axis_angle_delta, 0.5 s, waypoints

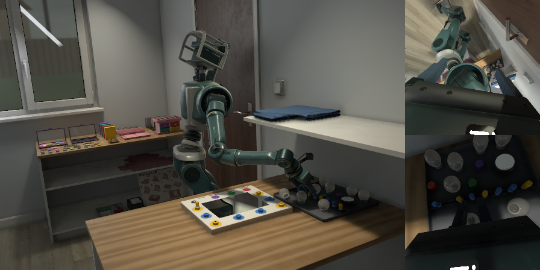R 358 -638 55, 61 18 -77, 29 -96 1, 23. L 101 362 418, 14 -57 -81, 84 -37 40, 110. Base. Camera -273 -1961 618, 14 97 -21, 99 -15 -6

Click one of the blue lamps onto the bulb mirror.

right position: 2.3 0.8 -2.3
left position: 0.0 0.0 0.0
base: 0.0 0.0 0.0
